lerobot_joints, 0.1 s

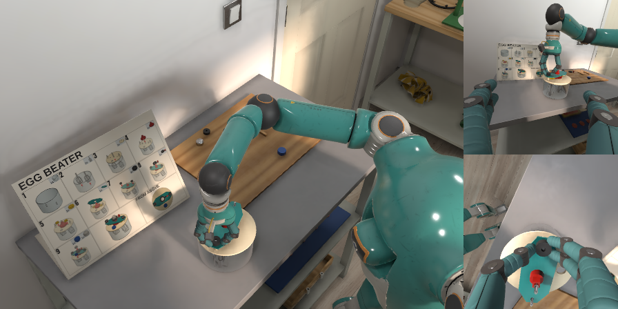R joints 103 46 -65 88 -86 99 -99, 516 -86 141, 0 0 -100, 96 -28 0, 16, tips 0 -15 145, 12 18 146, -12 18 147. L joints 24 41 18 117 -69 66 -135, 454 196 197, 36 -93 -7, -93 -37 0, 126, tips 0 75 145, 12 -74 147, -12 -74 147. Torso joints 449. Base. Camera 574 609 1170, -9 -69 -72, -99 14 0
{"right_j1.pos": 103.2, "right_j2.pos": 46.1, "right_j3.pos": -65.5, "right_j4.pos": 87.8, "right_j5.pos": -85.7, "right_j6.pos": 98.6, "right_j7.pos": -98.9, "right_grip.pos": 12, "right_thumb_x.pos": 0.0, "right_thumb_y.pos": -14.8, "right_thumb_z.pos": 145.3, "right_index_x.pos": 11.5, "right_index_y.pos": 17.6, "right_index_z.pos": 146.3, "right_middle_x.pos": -11.5, "right_middle_y.pos": 18.1, "right_middle_z.pos": 146.8, "left_j1.pos": 24.2, "left_j2.pos": 40.8, "left_j3.pos": 17.6, "left_j4.pos": 116.7, "left_j5.pos": -69.3, "left_j6.pos": 66.1, "left_j7.pos": -135.4, "left_grip.pos": 100, "left_thumb_x.pos": 0.0, "left_thumb_y.pos": 75.1, "left_thumb_z.pos": 145.4, "left_index_x.pos": 11.5, "left_index_y.pos": -74.1, "left_index_z.pos": 146.5, "left_middle_x.pos": -11.5, "left_middle_y.pos": -74.1, "left_middle_z.pos": 146.5, "t1.pos": 448.9, "forward.pos": 0.0, "left.pos": 0.0, "turn_left.pos": 0.0}

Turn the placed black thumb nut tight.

{"right_j1.pos": 103.6, "right_j2.pos": 46.0, "right_j3.pos": -66.0, "right_j4.pos": 87.6, "right_j5.pos": -85.3, "right_j6.pos": 98.2, "right_j7.pos": -69.4, "right_grip.pos": 0, "right_thumb_x.pos": 0.0, "right_thumb_y.pos": -7.8, "right_thumb_z.pos": 142.5, "right_index_x.pos": 11.5, "right_index_y.pos": 10.8, "right_index_z.pos": 144.6, "right_middle_x.pos": -11.5, "right_middle_y.pos": 10.6, "right_middle_z.pos": 144.9, "left_j1.pos": 24.2, "left_j2.pos": 40.8, "left_j3.pos": 17.6, "left_j4.pos": 116.8, "left_j5.pos": -69.3, "left_j6.pos": 66.1, "left_j7.pos": -135.3, "left_grip.pos": 100, "left_thumb_x.pos": 0.0, "left_thumb_y.pos": 75.2, "left_thumb_z.pos": 145.4, "left_index_x.pos": 11.5, "left_index_y.pos": -74.1, "left_index_z.pos": 146.5, "left_middle_x.pos": -11.5, "left_middle_y.pos": -74.1, "left_middle_z.pos": 146.5, "t1.pos": 448.9, "forward.pos": 0.0, "left.pos": 0.0, "turn_left.pos": 0.0}
